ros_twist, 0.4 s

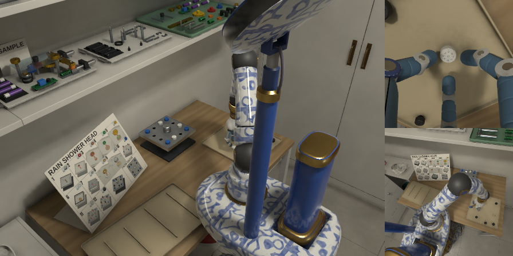R 327 -315 53, 0 0 -100, 95 31 0, 33, tips 0 -24 147, 21 12 147, -21 12 147. Base. Camera -408 829 1118, 53 -61 -59, -76 -65 -2

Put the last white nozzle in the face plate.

twist: {linear: {x: 0.001, y: -0.003, z: -0.060}, angular: {x: -0.02, y: -0.01, z: 0.00}}
gripper: {position: 0.021}
thumb: {thumb_x: 0.000, thumb_y: 0.015, thumb_z: 0.000}
index: {index_x: -0.016, index_y: -0.008, index_z: -0.001}
middle: {middle_x: 0.017, middle_y: -0.008, middle_z: -0.001}
cmd_vel: {linear: {x: 0.000, y: 0.000}, angular: {z: 0.000}}
